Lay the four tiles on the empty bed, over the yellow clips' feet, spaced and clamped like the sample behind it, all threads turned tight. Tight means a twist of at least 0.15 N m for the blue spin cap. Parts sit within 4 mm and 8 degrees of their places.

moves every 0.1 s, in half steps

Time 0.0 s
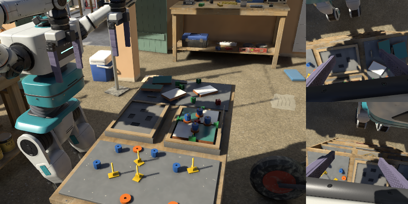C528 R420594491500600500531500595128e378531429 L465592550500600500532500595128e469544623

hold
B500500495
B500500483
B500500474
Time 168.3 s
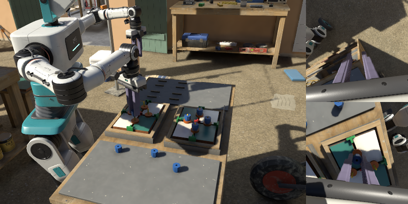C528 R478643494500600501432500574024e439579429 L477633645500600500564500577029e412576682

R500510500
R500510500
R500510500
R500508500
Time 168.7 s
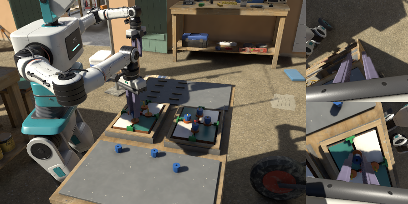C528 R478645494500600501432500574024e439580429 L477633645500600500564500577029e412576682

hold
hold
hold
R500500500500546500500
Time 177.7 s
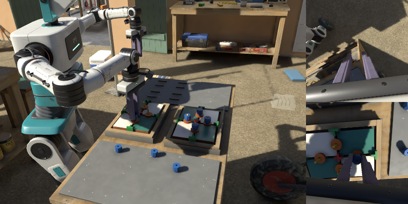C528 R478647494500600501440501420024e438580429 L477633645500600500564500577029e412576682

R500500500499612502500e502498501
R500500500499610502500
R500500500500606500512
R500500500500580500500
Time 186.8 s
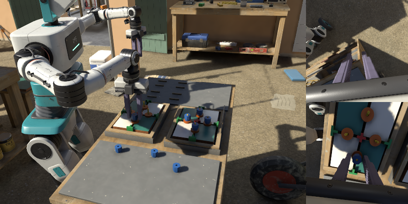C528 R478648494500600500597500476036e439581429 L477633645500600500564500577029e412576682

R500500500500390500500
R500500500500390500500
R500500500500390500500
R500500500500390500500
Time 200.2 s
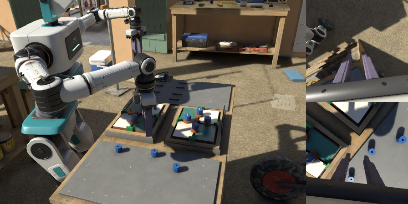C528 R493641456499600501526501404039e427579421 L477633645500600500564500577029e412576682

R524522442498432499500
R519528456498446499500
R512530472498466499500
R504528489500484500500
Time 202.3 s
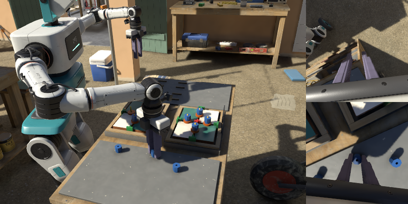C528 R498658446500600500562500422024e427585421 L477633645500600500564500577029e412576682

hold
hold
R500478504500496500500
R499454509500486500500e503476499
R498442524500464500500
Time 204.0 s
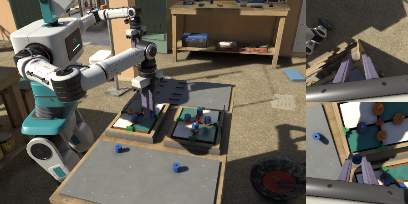C528 R494637481500600500557500582024e439577430 L477633645500600500564500577029e412576682

R495498553502416501500
R494498554502416501500
R495500555501416498500
R495504555501416498500
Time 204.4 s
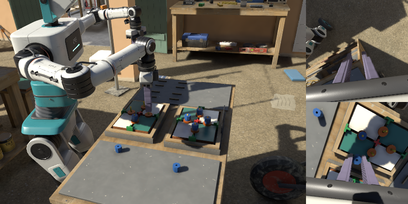C528 R493636493500600500496500600024e445577436 L477633645500600500564500577029e412576682

R495506553500418500500
R496508546500428500500
R497510537500440500500
R498516524500460500500
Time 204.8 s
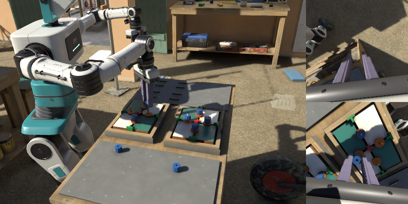C528 R492638503500600500444500583024e450578441 L477633645500600500564500577029e412576682

R499518513500478500500
R499512506
R499504502501498498500
hold
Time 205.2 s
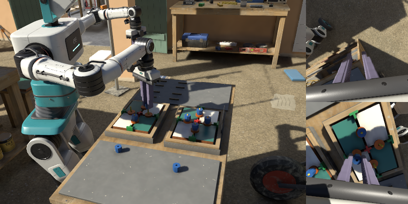C528 R492640505500600500436500577024e450579442 L477633645500600500564500577029e412576682

R501500498500500500500
hold
hold
R500502500
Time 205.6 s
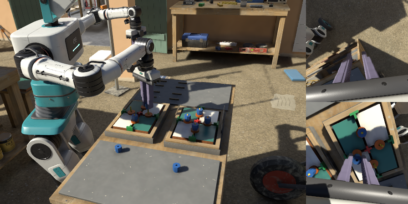C528 R492641505500600500436500577024e450579442 L477633645500600500564500577029e412576682

R500504500
R500506500
R500506500
R500506500
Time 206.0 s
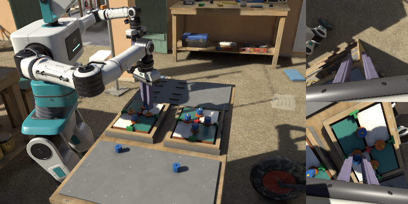C528 R492642505500600500436500577024e450580442 L477633645500600500564500577029e412576682

R500508500
R500508500
R500510500
R500510500
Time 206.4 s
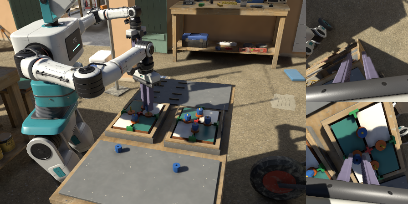C528 R492644505500600500436500577024e450581442 L477633645500600500564500577029e412576682

R500510500
R500510500
R500508500
hold
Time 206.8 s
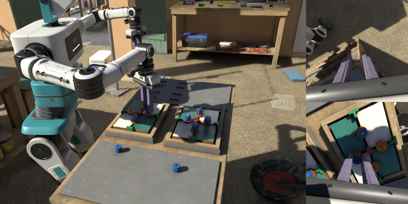C528 R492646505500600500436500577024e450582442 L477633645500600500564500577029e412576682

hold
R500500500500546500500e500494500
R500500500500594500500
R500500500502610501500
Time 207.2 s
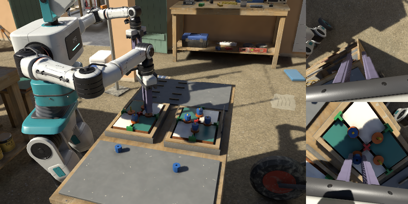C528 R492646505500600500476500597024e450581442 L477633645500600500564500577029e412576682

R500502500502610501500
R500502500501610503500
R500500500499610502500
R500500500500610500500
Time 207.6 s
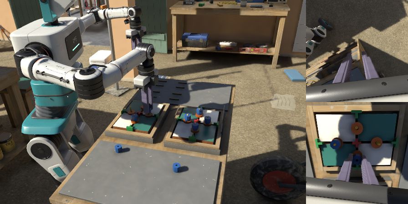C528 R492646505500600500556500583024e450582442 L477633645500600500564500577029e412576682

R500500500500606500500e498496496
R500500500500580500500
R500500500500552500500
R500500500500540500500
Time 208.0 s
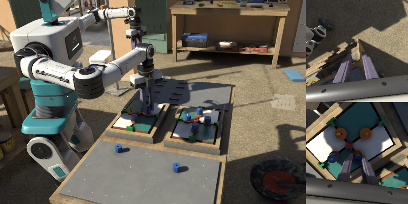C528 R492646505500600500591500542024e450582442 L477633645500600500564500577029e412575682

R500500500500536500500
R500500500500536500500
R500500500500542500500
R500500500500568500500
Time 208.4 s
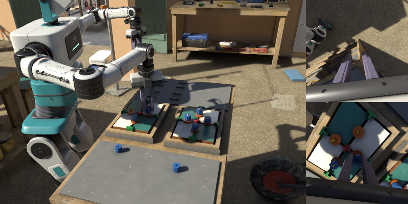C528 R492646505500600500599500511024e450582442 L477633645500600500564500577029e412575682

R500502500500594500500
R500502500500608500500
R500500500500610500500
R500500500500610500500e500498500
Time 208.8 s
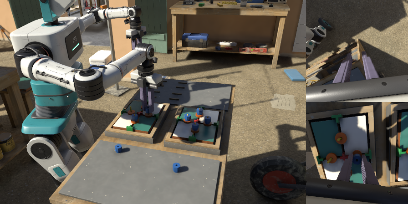C528 R492646505500600500583500444024e450583442 L477633645500600500564500577029e412575682

R500500500500610500500 Le499506502
R500500500500610500500e500500500
R500500500500612500500
R500502500500612500500
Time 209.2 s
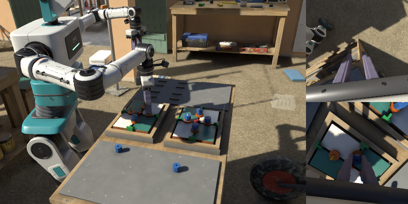C528 R492646505500600500504500400024e450583442 L477633645500600500564500577029e412576682

R500502500500610500500
R500500500500610500500e500500500
R500500500500612500500
R500500500500612500500
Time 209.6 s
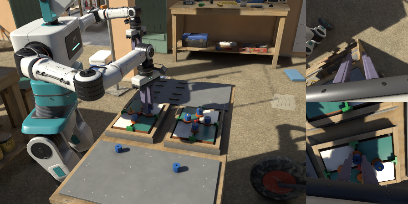C528 R492646505500600500428500430024e450583442 L477633645500600500564500577029e412576682

R500500500500610500500
R500500500502610501500e500500500
R500502500502604501512
R500502500500570500500
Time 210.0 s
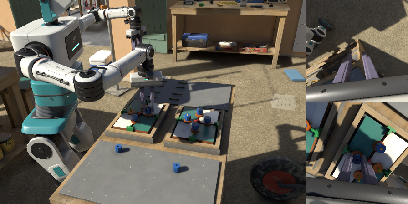C528 R492646505500600501400500501024e450584442 L476633645500600500564500577029e412576682

R500500500499534502500
R500500500499516502500
R500500500500512500500
R500500500500510500500
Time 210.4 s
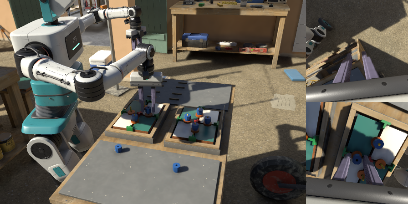C528 R492646505500600500401500514036e450584443 L477633645500600500564500577029e412576682

R500500500500510500500
hold
R500500500500502500500
hold
hold
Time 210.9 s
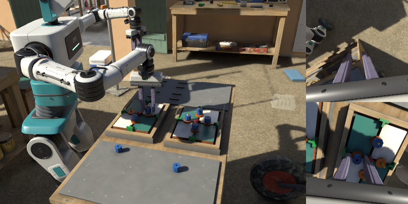C528 R492646505500600500402500518036e450584443 L477633645500600500564500577029e412576682

R500500500500454500500
R500500500500408500500
R500500500501390498500
R500500500501390498500
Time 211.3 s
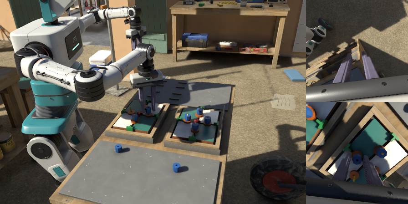C528 R492646505500600500407500464036e450584443 L477633645500600500564500577029e412576682

R500500500500390500500
R500500500500388500500
R500500500500388500500e499490497
R500500500500390500500
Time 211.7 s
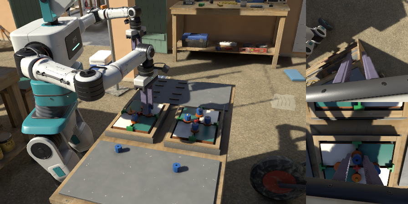C528 R492646505500600500465500406036e450583442 L476633645500600500564500577029e412576682

R500500500501390498500
R500500500501390498500
R500500500500390500500
R500500500500388500500
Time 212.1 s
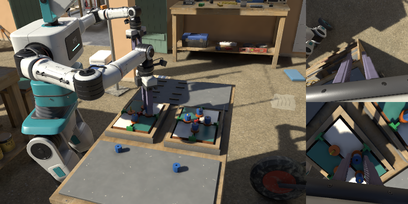C528 R492646505500600500545500411036e450583442 L477633645500600500564500577029e412576682

R500500500500388500500
R500500500500390500500
R500500500500390500500
R500500500501390498500
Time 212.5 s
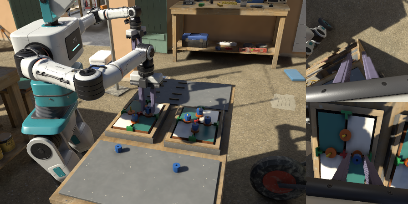C528 R492646505500600500597500474036e450583442 L477633645500600500564500577029e412576682

R500500500501390498500
R500500500500390500500e500494500
R500500500500388500500
R500500500500388500500
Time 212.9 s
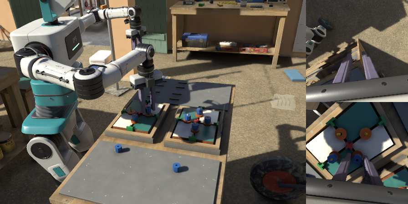C528 R492646505500600501589500545036e450582442 L477633645500600500564500577029e412575682

R500502500500390500500
R500500500500390500500
R500500500500390500500
R500500500500390500500
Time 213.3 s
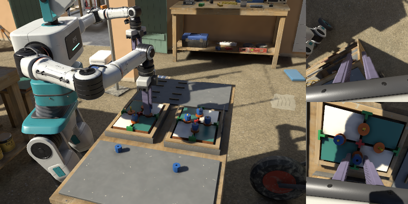C528 R492646505499600501516499599036e450582442 L477633645500600500564500577029e412576682

R500500500501388498500
R500500500501394498464
R500500500498418499500
R500500500498448499500
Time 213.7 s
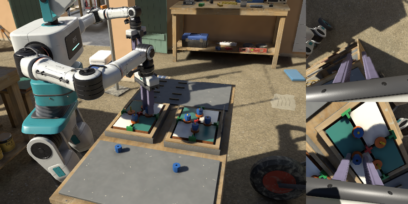C528 R492646505500600500444500583036e450582442 L476633645500600500564500577029e412576682

R500500500500474500500
R500500500500500500500
R500500500500546500500e502492501
R500500500500588500500
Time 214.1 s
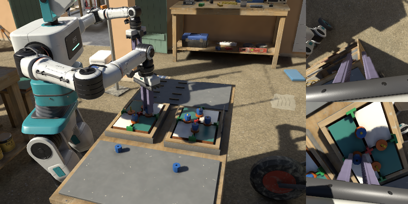C528 R492646505500600500447500585024e450581442 L476633645500600500564500577029e412576682

R500500500500608500500
R500500500500610500500
R500500500500610500500
R500500500500612500500
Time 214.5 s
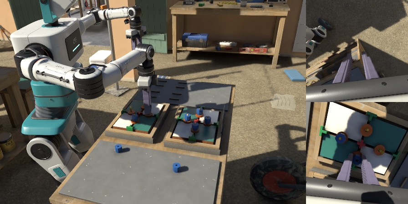C528 R492646505500600500526500597024e450582442 L477633645500600500564500577029e412577682

R500500500502612501500
R500500500502610501500
R500500500500610500500
R500500500499610502500
